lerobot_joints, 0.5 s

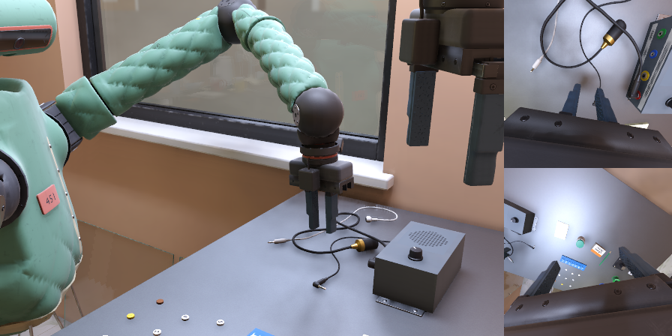R joints -14 127 25 92 125 -95 16, 682 -563 1240, 0 0 -100, 0 -100 0, 110. L joints 121 14 -112 104 114 -67 123, 674 -141 981, 7 -6 -100, 67 -74 9, 28. Torso joints 524. Camera 472 -983 1361, 8 95 -30, 100 -8 0
{"right_j1.pos": -14.4, "right_j2.pos": 126.7, "right_j3.pos": 25.1, "right_j4.pos": 91.6, "right_j5.pos": 125.5, "right_j6.pos": -94.6, "right_j7.pos": 15.9, "right_grip.pos": 100, "left_j1.pos": 121.1, "left_j2.pos": 14.1, "left_j3.pos": -111.9, "left_j4.pos": 104.3, "left_j5.pos": 113.6, "left_j6.pos": -66.8, "left_j7.pos": 123.3, "left_grip.pos": 25, "t1.pos": 524.0}

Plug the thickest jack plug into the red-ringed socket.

{"right_j1.pos": -14.5, "right_j2.pos": 126.6, "right_j3.pos": 25.0, "right_j4.pos": 91.4, "right_j5.pos": 125.4, "right_j6.pos": -94.7, "right_j7.pos": 15.8, "right_grip.pos": 100, "left_j1.pos": 120.6, "left_j2.pos": 22.2, "left_j3.pos": -111.1, "left_j4.pos": 114.5, "left_j5.pos": 112.1, "left_j6.pos": -69.2, "left_j7.pos": 105.3, "left_grip.pos": 25, "t1.pos": 523.4}
